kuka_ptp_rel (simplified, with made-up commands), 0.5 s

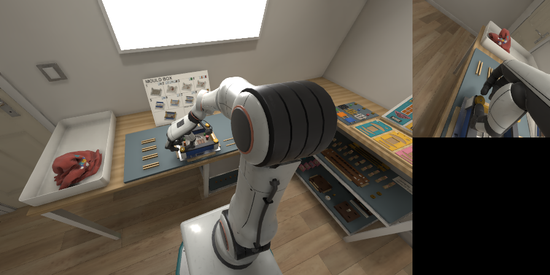R joints 6 3 121 24 71 -130, 485 93 84, 2 -1 -100, 16 99 0, 12, tips 25 42 155, 25 91 156, 9 62 105, -14 57 94, -30 56 84. Torso joints 403. Base. Camera 15 130 669, 64 -23 -73, -34 -94 0

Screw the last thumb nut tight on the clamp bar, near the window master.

PTP_REL {A1 -4.21, A2 10.66, A3 -13.68, A4 -19.65, A5 23.15, A6 -28.33}
GRIP(11.9)
SET_thumb({thumb_x -0.9, thumb_y -0.4, thumb_z 0.1})
SET_index({index_x -0.4, index_y 0.3, index_z 0.4})
SET_middle({middle_x 0.0, middle_y 0.0, middle_z 1.2})
SET_ring({ring_x 0.0, ring_y -0.2, ring_z 1.2})
SET_little({little_x 0.4, little_y 0.1, little_z 0.6})
